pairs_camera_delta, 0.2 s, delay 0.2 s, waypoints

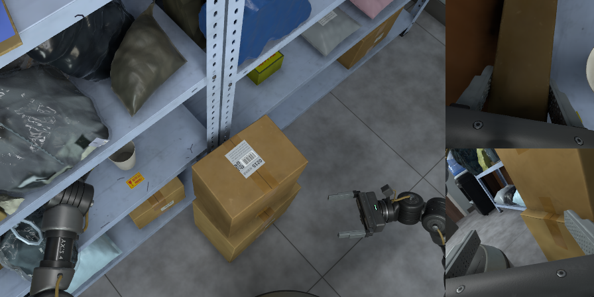R 331 194 1243, -99 10 0, -8 -79 61, 110. L -363 -49 1130, -12 -50 85, 48 72 50, 64. Camera 1646, 3 -38 -92

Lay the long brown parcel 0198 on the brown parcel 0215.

R: position x=+0 y=+0 z=+0 rotation rx=+0.0 ry=-0.1 rz=+0.0 | L: position x=+10 y=+2 z=-22 rotation rx=+7.9 ry=-2.2 rz=+0.1 grip=-7
